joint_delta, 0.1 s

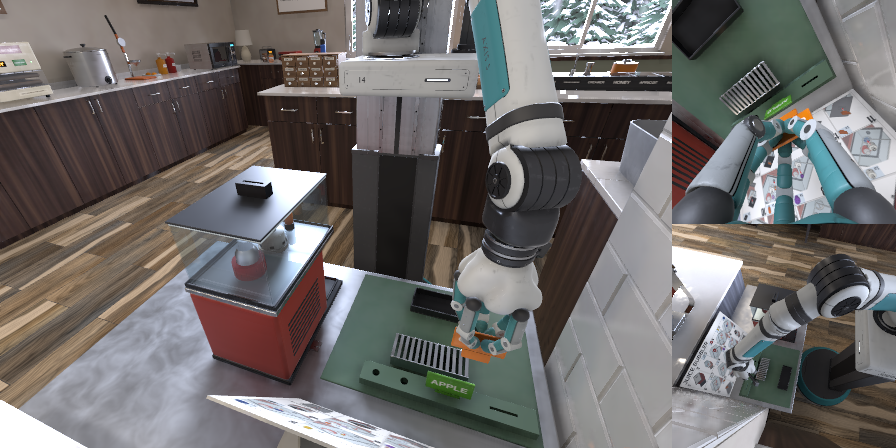R joints -27 65 78 -2 37 28, 611 274 179, 1 -1 -100, 100 1 1, 12, tips 0 -10 146, 9 -2 148, 9 14 147, -9 14 147, -9 -2 148. Torso joints 847. Base. Camera 976 197 576, -79 -32 -53, -35 93 -4

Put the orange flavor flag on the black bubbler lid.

R535424588483491478488t500504499i495504496m498495497r502495497l505504496 B500500500
